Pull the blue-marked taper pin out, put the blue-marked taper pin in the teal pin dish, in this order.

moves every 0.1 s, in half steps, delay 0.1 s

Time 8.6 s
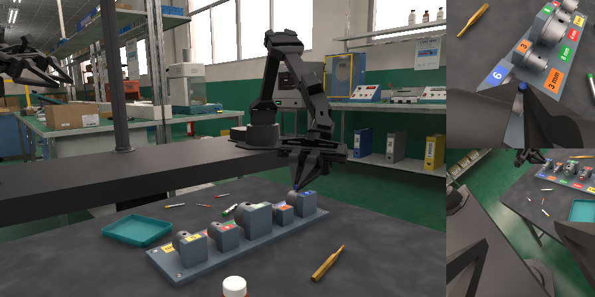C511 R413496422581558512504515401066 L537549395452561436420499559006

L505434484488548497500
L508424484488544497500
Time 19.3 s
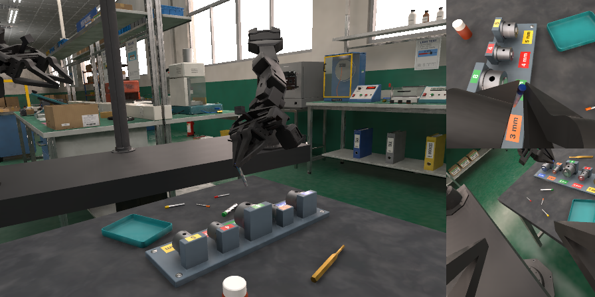C511 R413496421581558512504515401066 L502536391459570442448534578006

L362478475473516452500
L362494475473516452500
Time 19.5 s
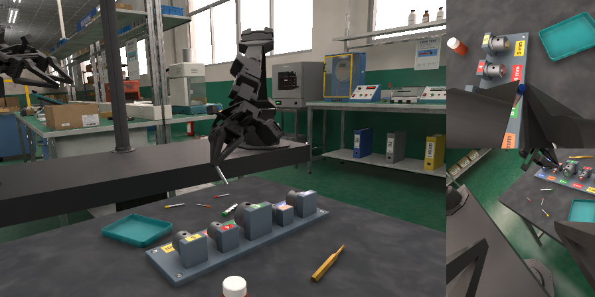C511 R413496421581558512504515401066 L491536390466572439455544577006

L362502475474518451500
L365506474474518451500
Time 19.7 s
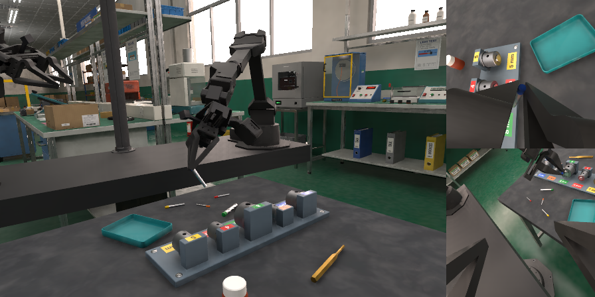C511 R413496421581558512504515401066 L481538389473573437464553577006

L367512475474520451500
L377522477475518454500
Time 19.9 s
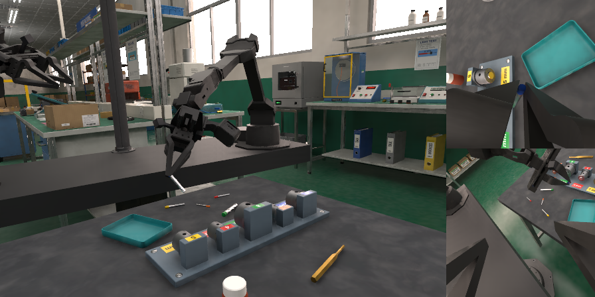C511 R413496421581558512504515401066 L471542388480573435475561575006

L395532479477516457500
L426528482481512467500
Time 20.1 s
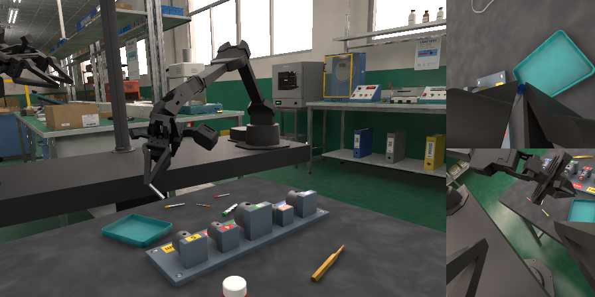C511 R413496421581558512504515401066 L462546387486572432487567573006

L458518483485508479500
L482498484488504490500
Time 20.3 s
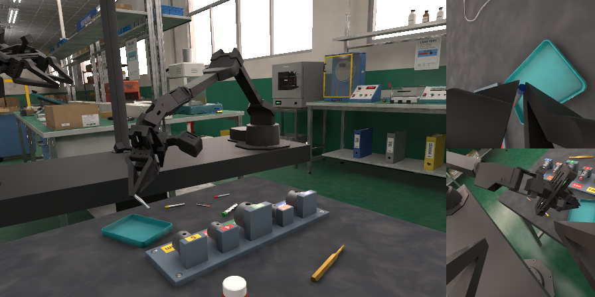C511 R413496421581558512504515401066 L457551387490571430495569572006

hold
hold
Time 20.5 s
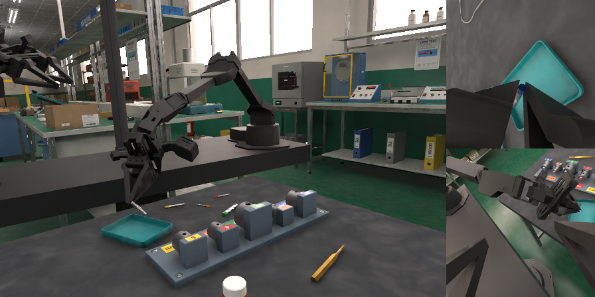C511 R413496421581558512504515401066 L457553387491571430497570571006

hold
L491488487
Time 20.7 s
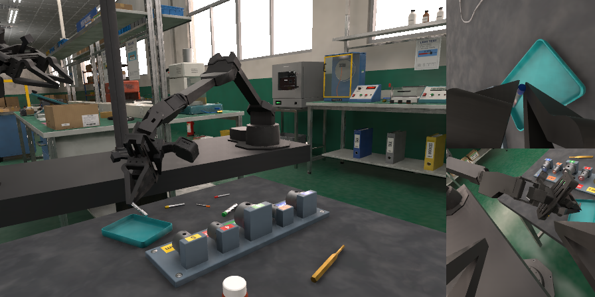C511 R413496421581558512504515401066 L457553387491570430497570571006

L492508490
L492516490
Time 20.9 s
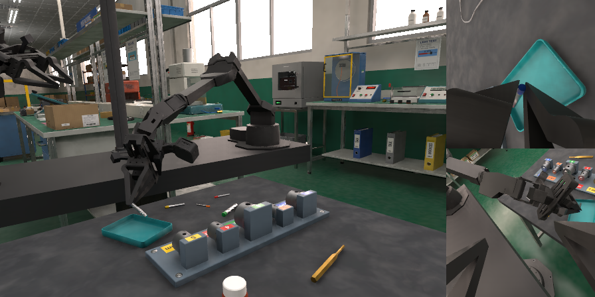C511 R413496421581558512504515401066 L457555386491570429497571571006

L494510491494502501513
L494502494
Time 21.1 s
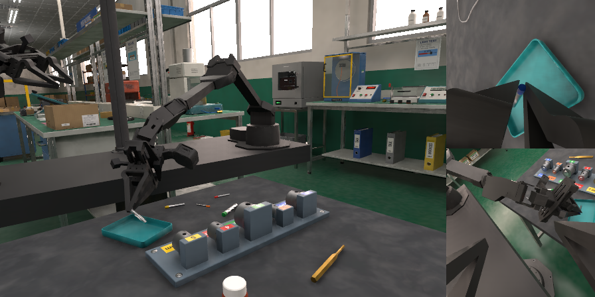C511 R413496421581558512504515401066 L457558386491570429496571570011

hold
hold
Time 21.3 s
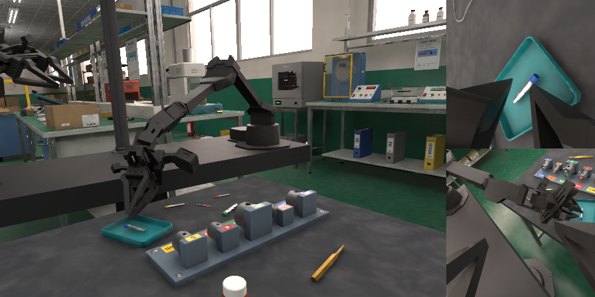C511 R413496421581558512504515401066 L457559386491570429497571570019

hold
hold
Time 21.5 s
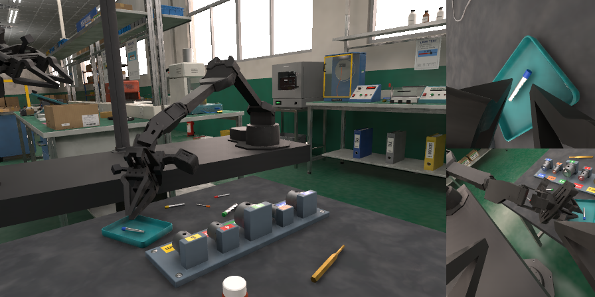C511 R413496421581558512504515401066 L457559386491570429497571570019

hold
hold
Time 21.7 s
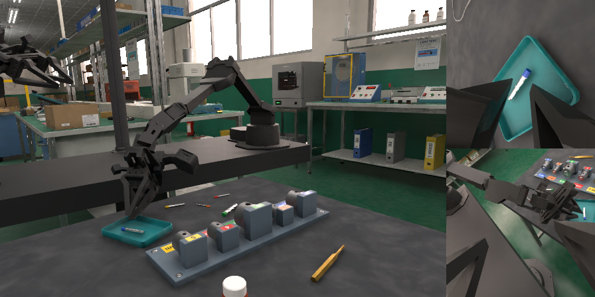C511 R413496421581558512504515401066 L457559386491570429497571570019

L493460496
L494440499
L495408508
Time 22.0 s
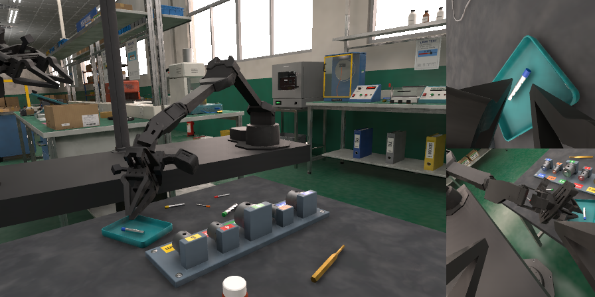C511 R413496421581558512504515401066 L457560386492570430497571571019

L494374517493500503540
L491346530491500506540
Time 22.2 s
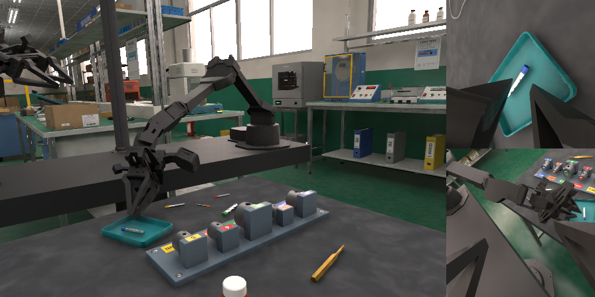C511 R413496421581558512504515401066 L458556388493571430498570572024

L489344540490502505540
L490368543492504505511
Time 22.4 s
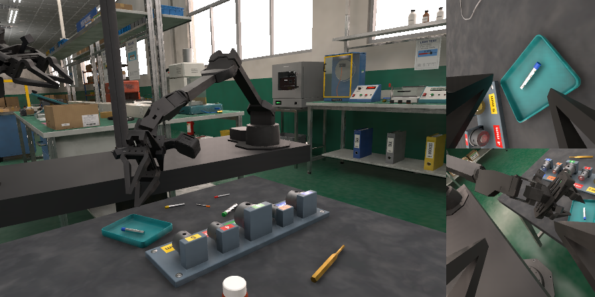C511 R413496421581558512504515401066 L459548390493571430497570571059

L489394536
L493420522492502505500
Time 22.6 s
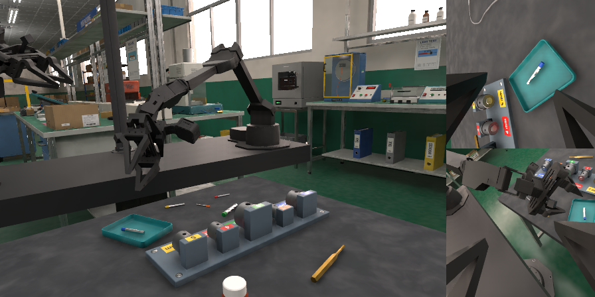C511 R413496421581558512504515401066 L458542394492571430497570571066

hold
hold
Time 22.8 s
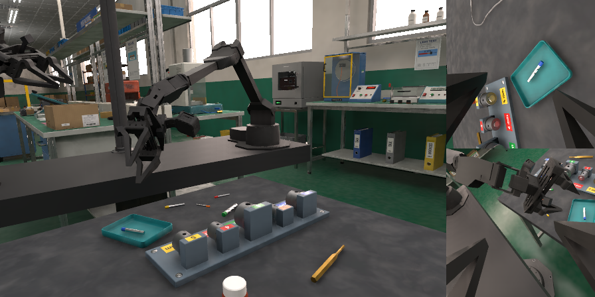C511 R413496421581558512504515401066 L458541395492571430498570571066

hold
hold
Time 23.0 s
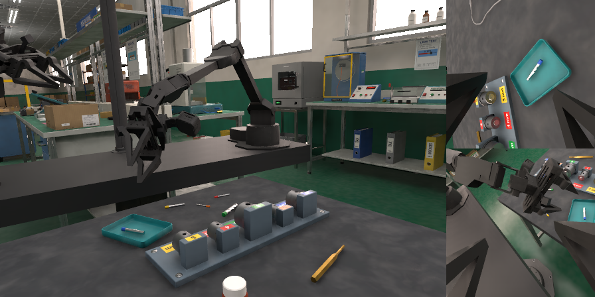C511 R413496421581558512504515401066 L459541395492571430498570571066

hold
hold
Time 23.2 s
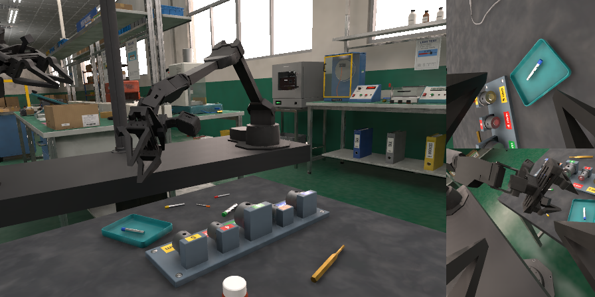C511 R413496421581558512504515401066 L459541395492571430498570571066

hold
hold
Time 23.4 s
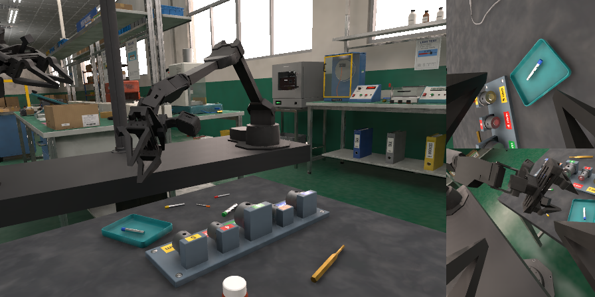C511 R413496421581558512504515401066 L459541395492571430498570571066

hold
hold
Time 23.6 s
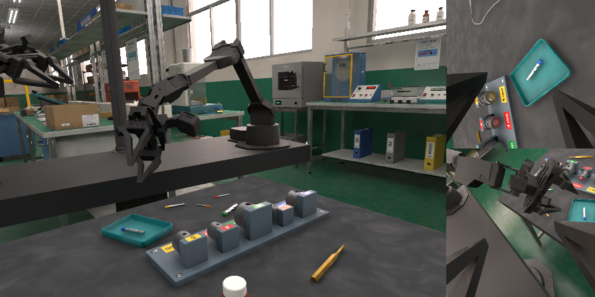C511 R413496421581558512504515401066 L459541395492571430498570571066

done
